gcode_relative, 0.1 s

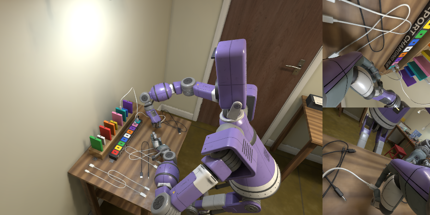R 498 -146 38, -3 2 -100, -88 47 3, 0, tips 17 36 105, 18 56 108, 7 45 63, -10 42 56. L 458 -15 114, 67 -67 32, -18 27 95, 19, tips 15 -30 124, 23 -64 125, 6 -64 125, -10 -40 66. Base. Camera 179 735 1049, 24 -71 -66, -92 -38 8

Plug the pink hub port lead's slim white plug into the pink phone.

T1 G91 G1 X2.8 Y14.3 Z15.0 A-1.4 B-1.8 C-3.4 S0.0
T2 G91 G1 X0.0 Y0.0 Z0.0 A0.0 B0.0 C0.0 S18.4
